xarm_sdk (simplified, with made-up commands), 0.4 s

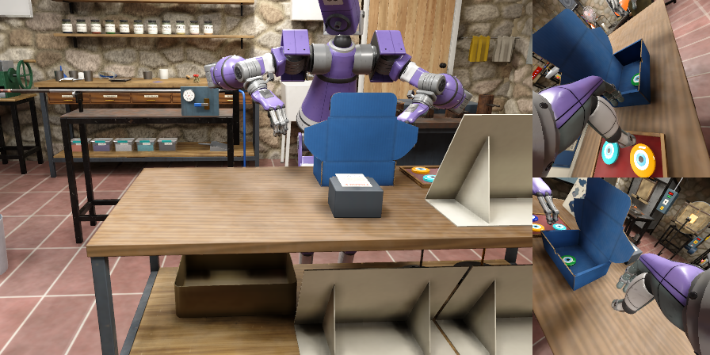R 505 -282 153, -2 19 -98, 89 46 7, 24, tips 15 27 125, 21 66 125, 4 66 125, -12 67 122. L 502 132 103, 6 3 -100, -50 86 -1, 72, tips 15 -3 124, 24 -90 125, 6 -90 125, -10 -40 66. Base. Camera 1886 -407 416, -96 6 -29, 6 100 1
right.set_servo_cartesian([504.8, -282.3, 153.4, 175.9, -10.2, 118.1])
right.set_gripper_position(212)
right.move_thumb(15.2, 27.1, 124.7)
right.move_index(20.8, 66.1, 125.3)
right.move_middle(3.6, 66.1, 124.9)
right.move_ring(-12.2, 67.1, 122.0)
left.set_servo_cartesian([501.8, 132.2, 102.7, -179.5, 3.9, -149.8])
left.set_gripper_position(635)
left.move_thumb(15.4, -3.2, 124.4)
left.move_index(24.1, -89.8, 125.3)
left.move_middle(6.4, -90.0, 125.3)
left.move_ring(-10.0, -39.9, 65.6)
base.move(0.0, 0.0, 0.0)

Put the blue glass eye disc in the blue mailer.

right.set_servo_cartesian([504.9, -282.4, 153.4, 175.9, -10.2, 118.0])
right.set_gripper_position(217)
right.move_index(21.1, 66.8, 125.4)
left.set_servo_cartesian([502.6, 231.2, 83.7, -179.9, 3.9, -143.3])
left.move_index(24.1, -90.0, 125.3)
left.move_middle(6.4, -90.2, 125.3)
left.move_ring(-9.9, -40.0, 65.4)
base.move(0.0, -0.1, 0.0)
